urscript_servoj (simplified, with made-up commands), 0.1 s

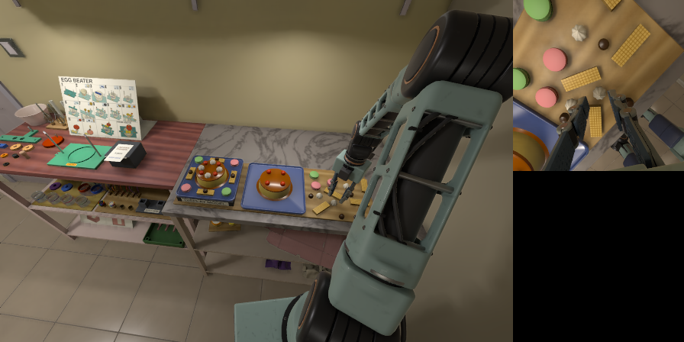R joints 35 35 7 109 -7 37 26, 439 -227 69, 0 1 -100, -76 -65 0, 36. Torso joints 378. Base. Camera 0 126 695, 69 -7 -72, -10 -99 0
servoj([0.6116, 0.6100, 0.1277, 1.8972, -0.1140, 0.6479, 0.4470])
rq_move(189)
set_torso([0.378])
set_base([0.000, 0.000, 0.0000])

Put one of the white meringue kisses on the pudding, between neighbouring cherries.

servoj([0.6081, 0.6139, 0.1209, 1.9026, -0.1220, 0.6366, 0.4487])
set_base([0.000, 0.000, 0.0002])
